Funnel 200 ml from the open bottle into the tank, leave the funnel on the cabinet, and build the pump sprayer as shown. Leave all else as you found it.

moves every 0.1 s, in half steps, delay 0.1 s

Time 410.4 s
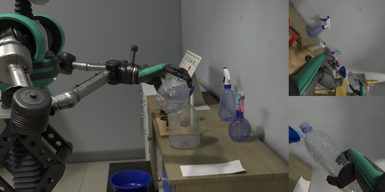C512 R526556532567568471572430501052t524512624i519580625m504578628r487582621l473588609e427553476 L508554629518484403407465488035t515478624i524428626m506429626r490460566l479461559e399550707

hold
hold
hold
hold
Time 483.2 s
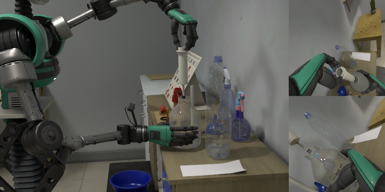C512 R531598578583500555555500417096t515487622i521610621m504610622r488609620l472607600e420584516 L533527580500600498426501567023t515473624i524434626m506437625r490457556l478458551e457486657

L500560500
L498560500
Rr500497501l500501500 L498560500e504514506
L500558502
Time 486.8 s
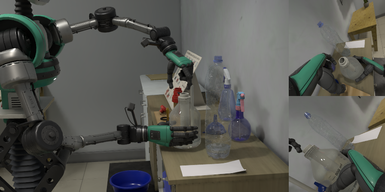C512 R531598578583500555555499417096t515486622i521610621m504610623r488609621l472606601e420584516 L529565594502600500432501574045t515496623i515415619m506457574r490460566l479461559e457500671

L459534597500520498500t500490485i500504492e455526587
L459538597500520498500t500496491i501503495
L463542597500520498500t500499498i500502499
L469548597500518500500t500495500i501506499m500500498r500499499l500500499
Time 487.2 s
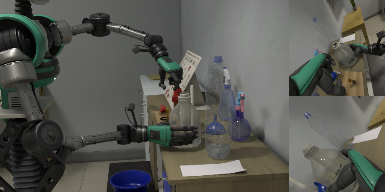C512 R531598578583500555555499417096t515486622i521610621m504610623r488609621l472606601e420584516 L520572614503600499443502582032t516486608i516422608m506457574r490460566l479461559e448505689

Rt498509502i500490503m499498500r500496501l501498501 L475552595500518500500t500498498i500500499m501500500r500500501l500501500
L483556593500518502500m500500501e461536539
L491560594502518502500l500500501e469532527
L501564590502516502500e481534515
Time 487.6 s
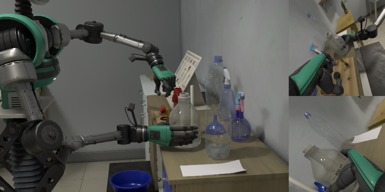C512 R531598578583500555555499417096t515486622i521610621m504610622r488609621l472606601e420584516 L515583633503600499455503589029t516483607i516422608m506457574r490460566l479461559e438514700

L507568586502516502500e492536506
L513568582502514502500
L518562575502512502500
L516554559502510502500
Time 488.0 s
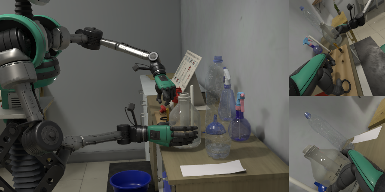C512 R531598578583500555555500417096t514486622i521610621m504610622r488609621l472606601e420584516 L516597651501600499465501593030t516484607i516422607m506457575r490460567l479461560e435521701

L513538542502508502500
L505518522
L502506508
hold
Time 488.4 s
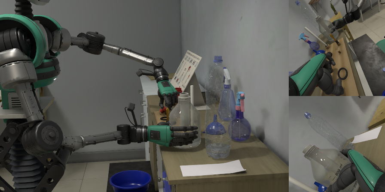C512 R531598578583500555555500417096t514486622i521610621m504610622r488609621l472606601e420584516 L518604659500600499469500595030t516484607i516422607m506457575r490460567l479461560e437527699

hold
Rt500510502i499491503m501498500r500497501l500499500
hold
L500502500
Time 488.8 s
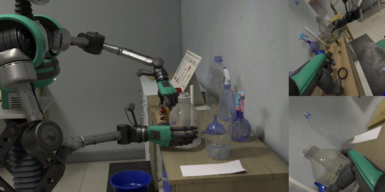C512 R531598578583500555555500417096t515486622i521610621m504610622r488609621l472605601e420584516 L518604659500600500469500595030t516484607i516422607m506457575r490460567l479461560e437527699

Ri500490503l499501500 L500518500502500494500
L502536498504500490500
L502540500
Rr501496501l500497502 L502534500502500496500
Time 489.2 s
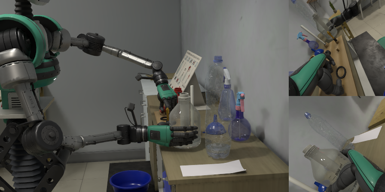C512 R531598579583500555555500417096t515487622i521610621m504610622r488609620l472607601e420584516 L518608659503600501469500595030t516484607i516422607m506457575r490460567l479461560e437528699

L500530500e504508492
L500526498500500498500
L500516500
hold
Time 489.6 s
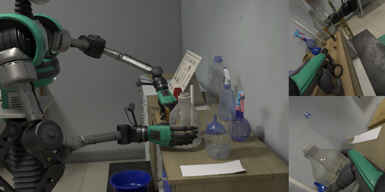C512 R531598578583500555555500417096t515486622i521610621m504610622r488609620l472606601e420583516 L519614659505600502469500595030t516484607i516422607m506457575r490460567l479461560e438531697

Lt500501500
hold
L498506500i500500501
L498504500
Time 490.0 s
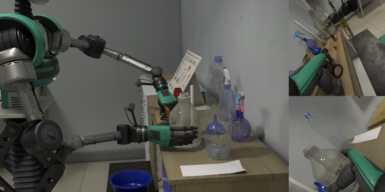C512 R531598578583500555555500417096t515486622i521610621m504610622r488609620l472606601e420583516 L519614659505600502469500595029t516484607i516422607m506457575r490460567l479461560e438531697

L496502500
Lt501498500i500502501
Lt501495499i500505500
hold
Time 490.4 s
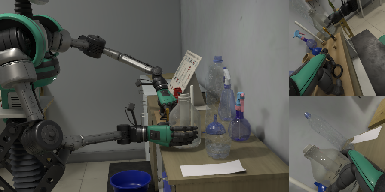C512 R531598578583500555555500417096t515486622i521610621m504610622r488609621l472606601e420584516 L518614658505600502469500595029t516483607i516423608m506457575r490460567l479461560e438531698

Lt500499500i500502500r500500499
Rt498509502m500498501r500497501l501498501 Lt500497499i500503499m500500497r500500498l500500498
Lr500500497l501500497
Li500504499m501500497r500500497
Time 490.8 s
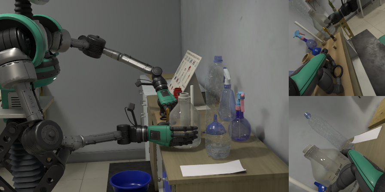C512 R531598578583500555555500417096t515486622i521610621m504610622r488609621l472606601e420584516 L518615658505600502469500595024t516480606i516426607m506457573r490460565l479461559e438531698

Lt500498500m501500497r500500497l501500497
Li500503500m500500497r500500497
Lt500497500m500500497r500500497l500500498
Lt501496500i500503500m500500497r500500497l500500498
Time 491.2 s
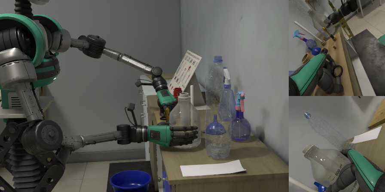C512 R531598578583500555555499417096t515486622i521609621m504609623r488609621l472606601e420584516 L518615658505600502469500595022t516479606i517428606m506457569r491460562l479461556e438531697

Lm500500497l500500498
L500494500m500500497r499499498l500499498
L500488500i500502500m500499498
L500484500t500501500i500500501m500499500r499498500l500499500
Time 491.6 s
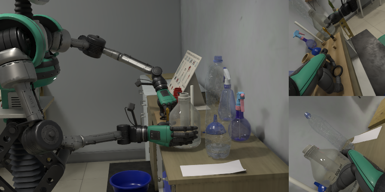C512 R531598578583500555555499417096t515486622i521609622m504609623r488609621l472606601e420584516 L518614659505600502469499595020t517477606i517429607m506457566r490460559l479460553e438531698

L500484500m500500504r500499503l500500502
L500484500m500500505r500500504l500501504
L500484500m500500505r500500504
L500484500m500500503r500500503l501501503
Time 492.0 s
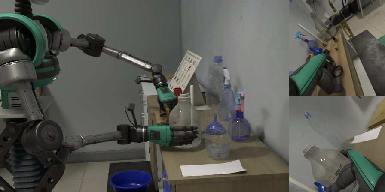C512 R531598578583500555555499417096t515486622i521609622m504609623r488609621l472606601e420584516 L518611659505600502469500595021t517478606i517428608m506456569r490459562l478460556e437529698

L500484500m500500502r500500502
Lm500500502
hold
L498500500
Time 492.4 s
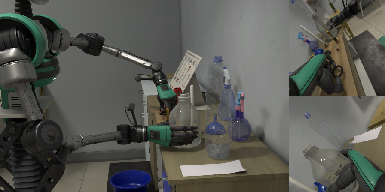C512 R531598578583500555555499417096t515486622i521609622m504609623r488609621l472606601e420584516 L518609659505600502469500595021t517478606i517428608m506456572r490459564l479461558e437528699

Lr500500501
hold
hold
L500482498
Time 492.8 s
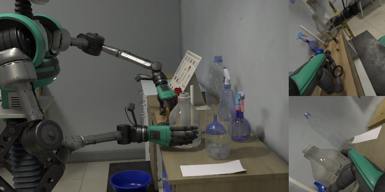C512 R531598578583500555555499417096t515486622i521609622m504609623r488609621l472606601e420584516 L518609659505600502469500595022t517478607i517428608m506456573r490460565l479461558e436528699

L498464494
L495452478498498500500
L489448458498496500500e494470510
L486446441498496498500e498468508
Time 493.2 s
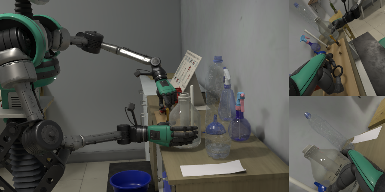C512 R531598578583500555555499417096t515486622i521609622m504609623r488609621l472606601e420584516 L517602656505600501468500595022t517478607i517428608m506456573r490460565l479461558e435526701

L488442432496496498500e500470504
L490444428e504476498
L496442426496498502500e512474490
L502448426496496502500e525476481
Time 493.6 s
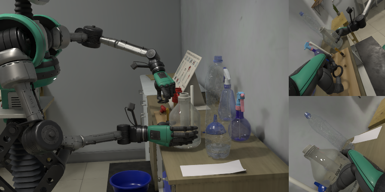C512 R531598578583500555555500417096t515486622i521609621m504609623r488609621l472606601e420584516 L516590641506600500466502594022t517478607i517428608m506456573r490460565l479461558e435519701

L507448424496496502500
L509450422496496500500
L511450422496498500500
L515452422496498502500
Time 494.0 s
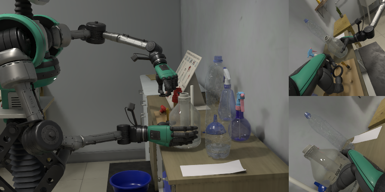C512 R531598578583500555555499417096t515486622i521609622m504609623r488609621l472606601e420584516 L518580626506600498463504593022t517478607i517428608m506456573r490460565l479461558e441515697

L517454421498496502500e535472457
L519458419498496502500
L521460419498496500500
L523464419498496500500
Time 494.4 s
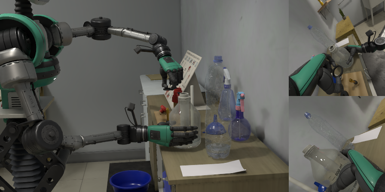C512 R531598578583500555555500417096t515486622i521609621m504609623r488609621l472606601e420584516 L522570609504600496461505592022t517478607i517428608m506456573r490460565l479461558e448510688

L525464419500494500500e534476437
L527468417502494500500e534474427
L527476417504494500500
L525490417506492498500
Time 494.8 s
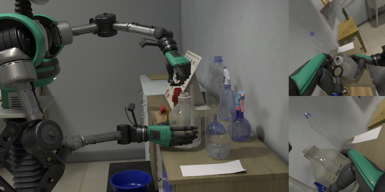C512 R531598578583500555555499417096t515486622i521609621m504609623r488609621l472606601e420583516 L528564592503600497457504590022t517478607i517428608m506456573r490460565l479461558e456506675

L523502425508492496500
L516514449508494496500
L509522474
L504518492
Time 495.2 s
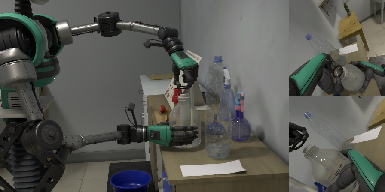C512 R531598578583500555555500417096t515486622i521609622m504609623r488609621l472606601e420583516 L533565579504600502453500588022t517478607i517428608m506456573r490460565l479461558e462505660

hold
hold
hold
hold
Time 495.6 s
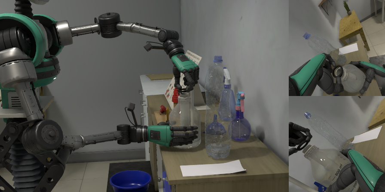C512 R531598578583500555555499417096t515486622i521609622m504609623r488609621l472606601e420583516 L533566579505600502453500588022t517478607i517428608m506456573r490460565l479461558e462506658

L500504502500500494500
L500510504500500488500e498484508
L500512504e496488508
L498510502t500501500i500499500e498496504
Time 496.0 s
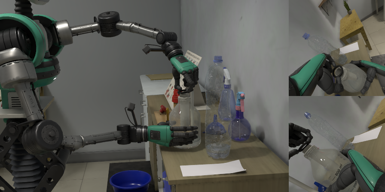C512 R531598578583500555555499417096t515486622i521609622m504609623r488609621l472606601e420584516 L533568579510599503453502588022t517478607i517428608m506456573r490460565l479461558e462505659

L500508502t500502500i500498500e500504502
Re504496498 L500508500t500502500i500498500e500504500
L500512500e500506500
L500512500t500502500i500498500e500506500
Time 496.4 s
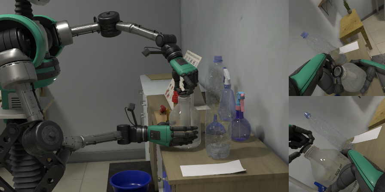C512 R531598578583500555555499417096t515486622i521609622m504609623r488609621l472606601e420584516 L533570579510599503453502588024t517480607i517426608m506456573r490460565l479461558e462505660

L498512500t498507505i498493504e500504500
Li498493504m500500501r500500501l500500501e500502500
Li499495503
Lt500502501l500500501
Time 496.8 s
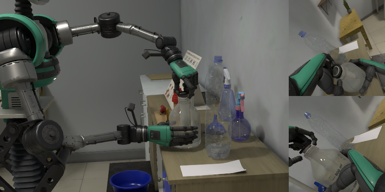C512 R531598578583500555555499417096t515486622i521609622m504609623r488609621l472606601e421583516 L533572579510599503453502588034t515487611i515419612m506456573r490460565l479461559e462506660

hold
hold
L500498500
hold
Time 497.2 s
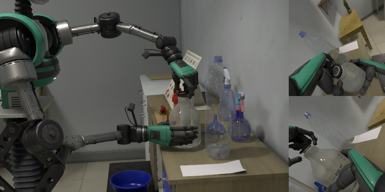C512 R531598578583500555555499417096t515486622i521609622m504609623r488609621l472606601e421583516 L533572579510599503453502588035t515488611i515419612m506456574r490460566l479461559e462506660

hold
hold
L498496500
L496492500t500497496i500503496
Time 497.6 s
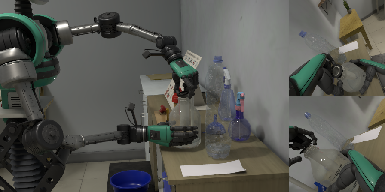C512 R531598578583500555555499417096t515486622i521609622m504609623r488609621l472606601e421583516 L533571579510599503453502588035t516488611i515419612m506456574r490460566l479461559e462506660

Lt501495495i501505495
hold
Lt500497499i500501500
Lt500497499i500503499m500500499r500500499
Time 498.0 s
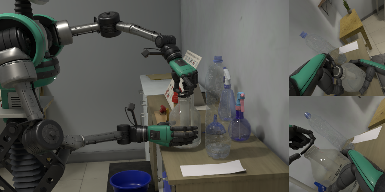C512 R531598578583500555555499417096t515486622i521609622m504609623r488609621l472606601e421583516 L533570579510599503453502588028t516483607i516423607m506456574r490460566l479461559e462505660

Lt500498500i500502500m500500501r500501500
Lt500498499m500501500r500500499
Lt500496499i500503499m500500497r500500497l500500498
Lm500500497l501500497
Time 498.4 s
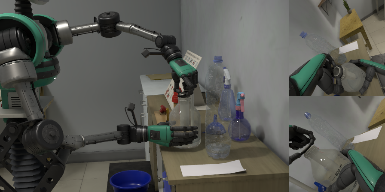C512 R531598578583500555555499417096t515486622i521609622m504609623r488609621l472606601e421583516 L533571579510599503453502588026t516481606i516424607m506457574r490460565l479461559e462505660

Li500504499m500500497r500500497
Lm500500497r500500497l501499497
Lm500500497
L502498500m500500497r500500497l500500498
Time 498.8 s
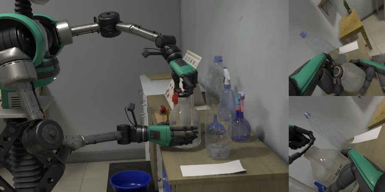C512 R531598578583500555555500417096t515486622i521609622m504609623r488609621l472606601e421583516 L533571579510599503453502588024t516480606i516425607m506456570r490460561l479460556e462505660

L504498500m500500497r500499498l500500498
L504502500l500499498
L502506500i500502500m500499498l500499499
L502508500t500498500
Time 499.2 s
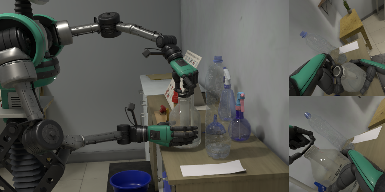C512 R531598578583500555555499417096t515486622i521609622m504609623r488609621l472606601e421583516 L533571580510599503453502588024t516480606i516426607m506456566r490459559l479460553e462505660

L500508500m500500501
Lt500499500i500501500m500501501
Lt500501500i500500499
L500506500t499502501i500499500
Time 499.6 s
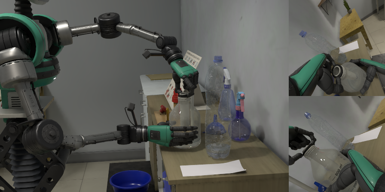C512 R531598578583500555555499417096t515486622i521609622m504609623r488609621l472606601e421583516 L534571580510599503453502588024t516480606i516425608m506456567r490459559l479459553e462506659

Lt499503501i500498499
Lt500503502i500497501
Lt500505504i499495504m500500501r500500501l500500501
Li499496505m500500504r500501504l500501503
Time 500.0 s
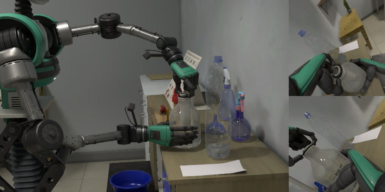C512 R531598578583500555555499417096t515486622i521609622m504609623r488609621l472606601e421583516 L534572579510599503453502588029t515483607i516422607m506457567r490459559l479459553e462506659

Lt500504503m500500506l500501504
Lr500501504l500501504
Lm500500504r500500503l500501503
Ll500500502
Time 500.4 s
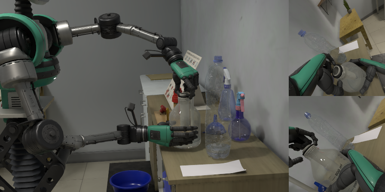C512 R531598578583500555555500417096t515486622i521609622m504609623r488609621l472606601e421583516 L534572579510599503453502588035t515488611i515419612m506457572r490460563l478461557e462506659

Lr500500502
Ri500490503m499499500r500496501l500498501 Ll501500501
hold
hold
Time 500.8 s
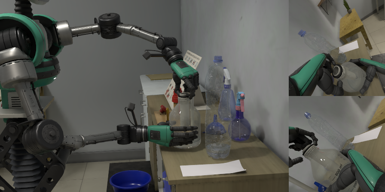C512 R531598578583500555555499417096t515486622i521609622m504609623r488608621l472606601e421583516 L534572580510599503453502588035t515488611i515419612m506457574r491460566l479461559e462506659

L500484500
L500470500
L500464500
L498468500
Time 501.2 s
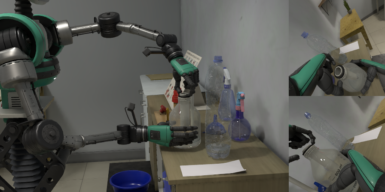C512 R531598578583500555555499417096t515485622i521609622m504609623r488608621l472606601e421583516 L534569579510599503453502588035t515488611i515419612m506457574r491460566l479461559e462505660

L500480500
hold
L500500500
hold
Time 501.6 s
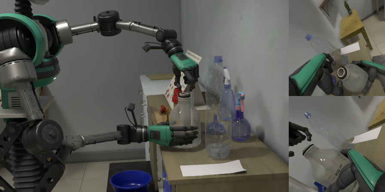C512 R531598578583500555555499417096t515485622i521609622m504609623r488608621l472606601e421583516 L534565579510599503453502588035t515488611i515419612m506457574r491460566l479461559e462504660

hold
Lt500502503i500497504m500500504r500500501
Lt501508510i501489511m499497521r499501514l500501504
Lt500516512i503481512m498476542r498489539l500499526
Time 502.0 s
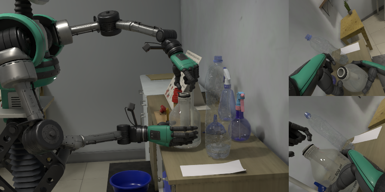C512 R531598578583500555555499417096t515485622i521609622m503609623r488608621l472605601e421583516 L534565579510599503453502588036t515488611i515418613m506457575r491460566l479461559e462504660

Lt501521509i504483508m498445545r495456554l497476546
Rm501499500l499498501 Lt499516503i505491503m499447530r498433541l492442541
Lt501508500i503496500m500459510r499448518l492437518
Lt499503499i502497499m500481500r501473501
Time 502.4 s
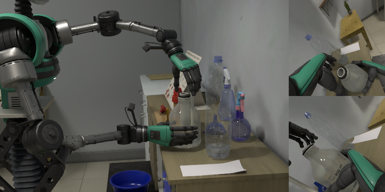C512 R531598578583500555555499417096t515485622i521609622m504609623r488608621l472605602e421583516 L534565579510599503453502588093t516510624i520397625m504406626r487411624l474425610e462504660

Li501497499r500490498l500487495
Lr500494499l500494497
Lm500499500
Ll500496498
